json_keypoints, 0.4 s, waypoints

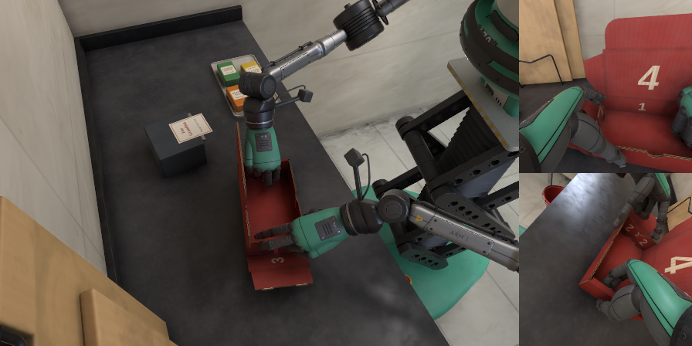R 528 19 16, 0 -16 -99, -1 99 -16, 6, tips 14 33 124, 22 54 123, 6 55 123, -10 43 53, -22 42 51. L 523 191 57, 39 -46 -80, -88 -43 -18, 96, tips 15 12 123, 24 -106 124, 7 -106 125, -10 -40 66, -21 -39 60. Base. Camera 632 571 743, -9 -61 -79, -99 15 0
{"right": {"points": [528.2, 38.2, 134.3, 528.5, 5.7, 18.0, 528.4, 31.5, 13.7], "thumb": [14.4, 33.4, 123.7], "index": [22.4, 53.6, 122.9], "middle": [6.2, 55.4, 123.0], "ring": [-9.8, 43.0, 53.1], "little": [-22.0, 41.7, 50.6]}, "left": {"points": [476.9, 246.1, 153.4, 472.2, 166.5, 46.6, 574.8, 216.2, 68.0], "thumb": [15.4, 12.3, 123.0], "index": [23.8, -105.8, 124.3], "middle": [6.6, -106.2, 125.1], "ring": [-9.9, -40.1, 65.7], "little": [-21.5, -38.7, 59.6]}, "base": [0.0, 0.0, 0.000]}

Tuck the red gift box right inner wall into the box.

{"right": {"points": [529.0, 33.9, 116.3, 524.7, 3.3, 0.0, 524.6, 23.0, -3.5], "thumb": [15.8, 43.8, 120.7], "index": [23.0, 53.1, 123.2], "middle": [6.1, 56.0, 123.3], "ring": [-9.9, 43.1, 55.6], "little": [-21.5, 41.7, 50.7]}, "left": {"points": [492.6, 250.5, 141.3, 478.3, 166.3, 39.1, 582.3, 216.7, 48.7], "thumb": [15.8, 11.6, 123.6], "index": [23.3, -105.2, 124.1], "ring": [-10.0, -40.2, 65.6], "little": [-21.3, -39.0, 59.5]}}
